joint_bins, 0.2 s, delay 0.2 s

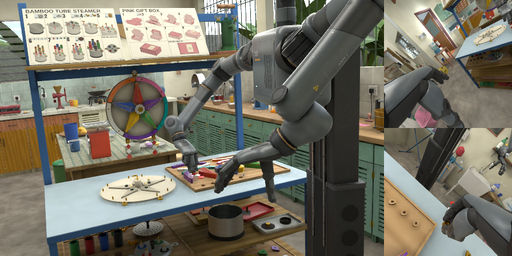R joints 27 82 -75 81 -48 62 45, 352 -376 923, 0 0 -100, -39 92 0, 7, tips 17 35 123, 25 59 124, 6 59 124, -13 42 57. L joints 49 135 -97 134 -160 -17 -123, 300 368 1083, 18 -10 -98, -86 47 -20, 96, tips 17 13 122, 29 -106 123, 6 -107 125, -18 -107 121. Torso joints 852. Base. Camera 504 1133 1381, -11 -98 -18, -99 12 -7

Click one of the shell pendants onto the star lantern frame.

141 109 127 108 132 126 145 0 128 128 128 128 128 128 128 128 128 128 128 128 128 129 128 129 128 128 128 255 128 128 128 128 128 128 128 128 128 128 128 128 128 128 128 128
